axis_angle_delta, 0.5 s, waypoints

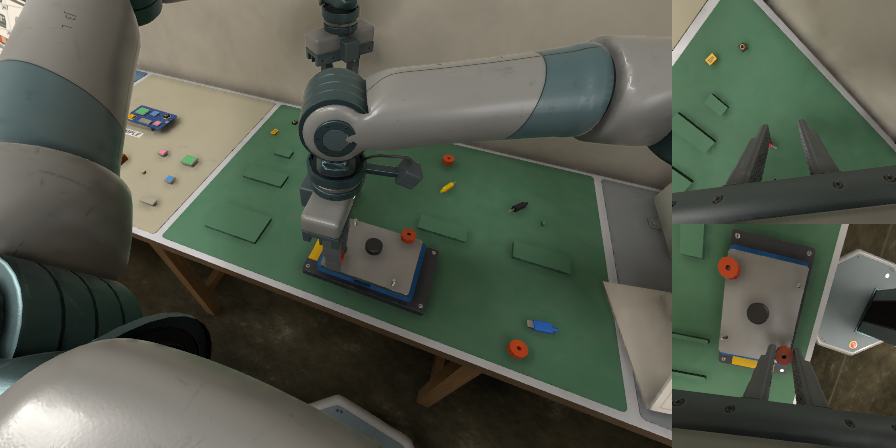R 364 172 73, 0 0 -100, -98 -19 0, 25. L 698 347 105, 0 0 -100, 86 -51 0, 43. Base. Camera 121 39 513, 54 30 -79, 48 -88 0

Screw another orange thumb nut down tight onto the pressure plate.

right position: 0.1 0.0 -1.4; gripper: 1.9
left position: 0.0 0.0 0.0
base: 0.0 0.0 0.0
